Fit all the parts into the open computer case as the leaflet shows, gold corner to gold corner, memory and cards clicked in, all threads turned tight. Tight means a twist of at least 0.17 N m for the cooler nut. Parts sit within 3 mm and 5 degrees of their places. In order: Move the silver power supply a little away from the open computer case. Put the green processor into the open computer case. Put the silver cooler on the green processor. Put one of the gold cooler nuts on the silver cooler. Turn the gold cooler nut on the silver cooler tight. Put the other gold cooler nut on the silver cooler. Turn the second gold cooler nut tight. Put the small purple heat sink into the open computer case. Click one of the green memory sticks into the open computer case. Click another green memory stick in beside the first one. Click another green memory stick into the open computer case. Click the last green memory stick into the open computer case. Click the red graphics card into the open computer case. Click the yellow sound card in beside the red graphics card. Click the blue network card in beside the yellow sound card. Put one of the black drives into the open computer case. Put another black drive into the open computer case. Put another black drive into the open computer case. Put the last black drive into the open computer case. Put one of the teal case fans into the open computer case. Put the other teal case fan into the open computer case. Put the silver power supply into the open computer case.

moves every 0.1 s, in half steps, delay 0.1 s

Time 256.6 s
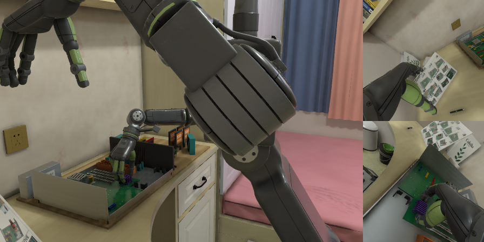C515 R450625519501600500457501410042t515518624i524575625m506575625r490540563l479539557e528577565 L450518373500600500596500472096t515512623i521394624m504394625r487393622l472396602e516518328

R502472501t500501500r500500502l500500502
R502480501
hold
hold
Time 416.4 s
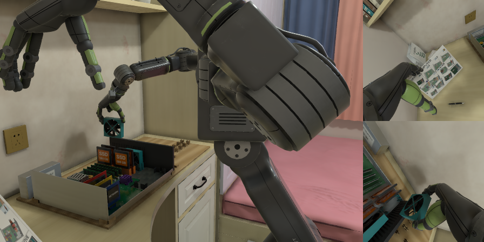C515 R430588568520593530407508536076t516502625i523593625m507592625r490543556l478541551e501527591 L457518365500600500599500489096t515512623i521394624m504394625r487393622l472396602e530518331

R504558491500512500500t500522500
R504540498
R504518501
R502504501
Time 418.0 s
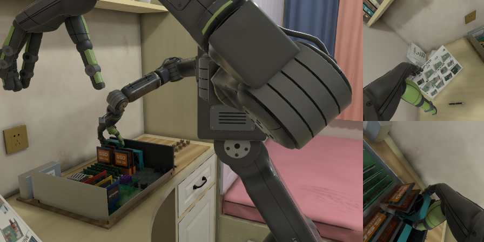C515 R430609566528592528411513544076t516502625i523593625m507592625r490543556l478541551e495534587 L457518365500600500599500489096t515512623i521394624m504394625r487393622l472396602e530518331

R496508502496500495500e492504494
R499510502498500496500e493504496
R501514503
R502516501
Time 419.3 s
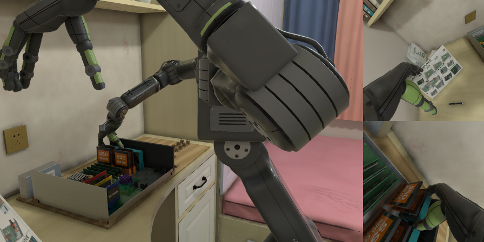C515 R429615566528592528411513544076t515502625i523593625m506592625r490543556l478541551e494536586 L458518365500600500599500489096t515512623i521394624m504394625r487393622l472396602e530518331

Rt500498500i500502500m500502500
Rt500497500i500503500m500503500
Ri500503500m500503500
hold
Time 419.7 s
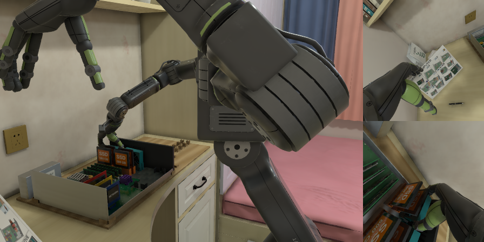C515 R429616566528592528411513544081t514500625i523596625m506595626r490543556l478541551e494536586 L457518365500600500599500489096t515512623i521394624m504394625r487393622l472396602e530518331

R503486502t501498500
R503462502
R503448499t501497500
R503456499
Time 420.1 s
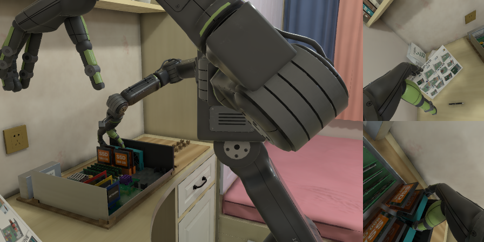C515 R429609566527592528411513544083t515498625i523596625m506596625r490543556l478541551e495534587 L457518365500600500599500489096t515512623i521394624m504394625r487393622l472396602e530518331

R502472501t500499500m500501500r500500503l500500502
Rr500499504l500499503
Rr500498507l501498506
hold
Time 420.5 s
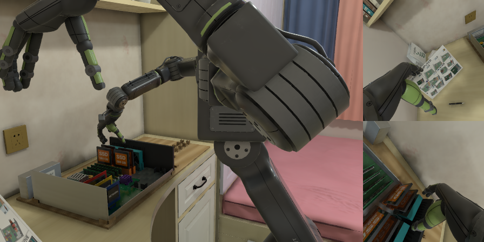C515 R429606566527592528411513544084t515497625i523596625m506596625r490541560l478540554e496533587 L457518365500600500599500489096t515512623i521394624m504394625r487393622l472396602e530518331

Rr500500503l500500503
Rr500500502l500500502
Rr500500502l500500502
R502498501
Rr500500502
hold
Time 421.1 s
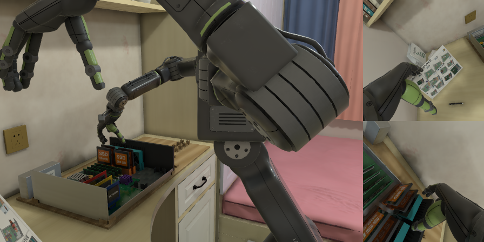C515 R429606566527592528411513544084t515497625i523596625m506597625r490541565l478539559e496533587 L457518365500600500599500489096t515512623i521394624m504394625r487393622l472396602e530518331

hold
R485478483498500503500t500510500i500488500m500488500
R464462464494500505500
R439472437489500509500t500509500i500489500m500488500
R418492418487500513500t499508500e431508448
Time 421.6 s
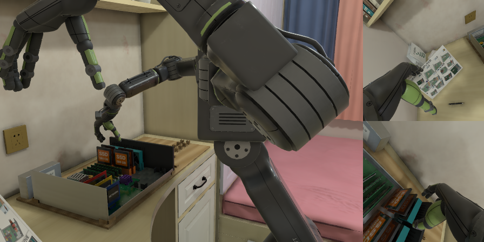C515 R424601561524594525411512544065t516506625i523586625m506586626r490541566l478539559e490532584 L458518365500600500599500489096t515512623i521394624m504394625r487393622l472396602e530518331

R410504408485500514500t499499500i501500500m500499500e426510438
R407506405485500514500t500503500i500497500m500497500r500500499
R409510407485500514500i500497500r500499500
R410510408486500517500t500501500
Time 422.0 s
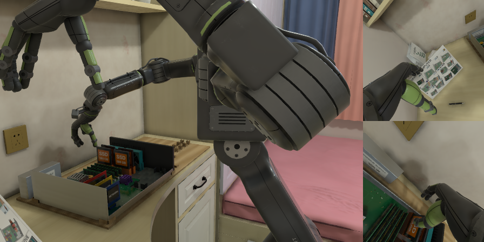C515 R405602542517597516410508543060t515508625i524583626m506583626r490541566l478539559e477535573 L457518364500600500599500489096t515512623i521394624m504394625r487393622l472396602e530518331

R412508409486500517500t500502500
R414508413485500514500i500499500m500498500e453514413
R425508425488498514500t500510499i500495500m500494499r500501498l501500499
R441506441491500513500t500500499i500499500m500499500r500501500l500500501
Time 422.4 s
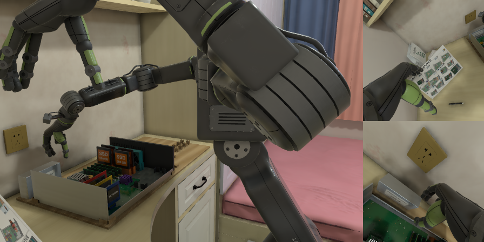C515 R383605519505600504409503542053t515511625i523580626m506579626r490540566l478539559e463540549 L457518364500600500599500489096t515512623i521394624m504394625r487393622l472396602e530518331

R463510463493500507500t500500499i500501500m500502500
R479510481497500505500t500497500r500500501
R492506494498500503500
hold
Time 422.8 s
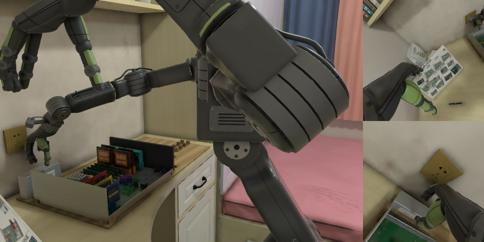C515 R375607511501600500409501542052t515513624i523580626m506580625r490541566l478539560e461542541 L457518364500600500599500489096t515512623i521394624m504394625r487393622l472396602e530518331

hold
hold
hold
hold
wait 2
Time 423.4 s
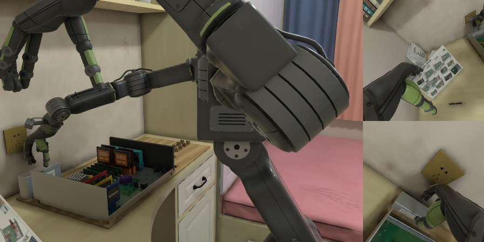C515 R375608511500600499409501542052t515513624i523580626m506580625r490540566l478539560e461542542 L457518364500600500599500489096t515512623i521394624m504394625r487393622l472396602e530518331

hold
R503512502
R503526502502502501500
R502530501
R502526501500500500500
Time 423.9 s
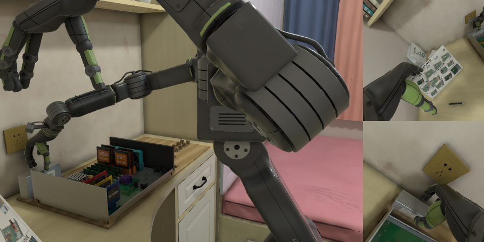C515 R375612511500600500410500543052t515513624i523580626m506580625r490540566l478539560e461544541 L457518364500600500599500489096t515512623i521394624m504394625r487393622l472396602e530518331

R502518501
R502510501
hold
R503500502
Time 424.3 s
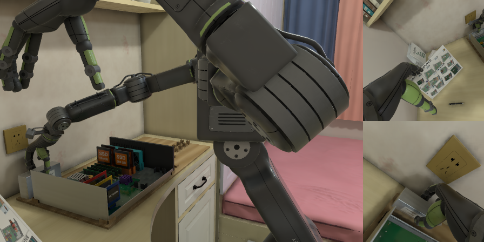C515 R375616511500600500409500542052t515513624i523580626m506580625r490540566l478539560e461546539 L457518364500600500599500489096t515512623i521394624m504394625r487393622l472396602e530518331

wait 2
Rt500506500i500495500m500495500
hold
Ri500495500m500495500
Rt500504500i500494500m500495500
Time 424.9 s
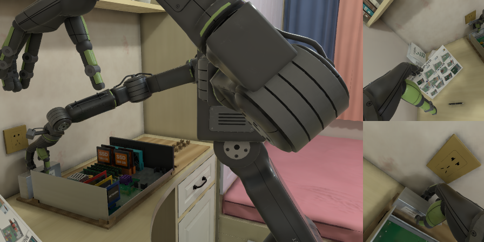C515 R375616511500600500409500542045t515517624i523577626m506577625r490540566l478539560e462546539 L457518364500600500599500489096t515512623i521394624m504394625r487393622l472396602e530518331

Rt500504500i500494500m500495500
Rt500504500i500499500m500499500
Rt500499500i500498500m500499500
Rt500509498i500494498m500495498r500500499l501500499
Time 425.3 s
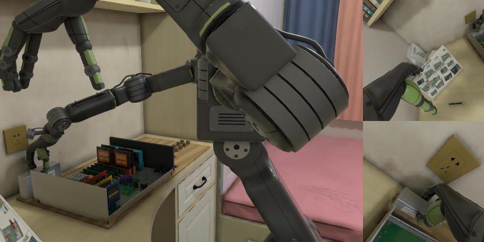C515 R375616511500600500409500543039t515520625i524574626m506574626r490540566l478539560e462546539 L457518364500600500599500489096t515512623i521394624m504394625r487393622l472396602e530518331

Rt501518496i499488498m500489497r500500497l501500497
Rt502526493i498485496m499486495
Rt502524493r500500497l501500497
Rt502525493i498485497m499487496r500500497l501500498
R503490502r500500497l500500498
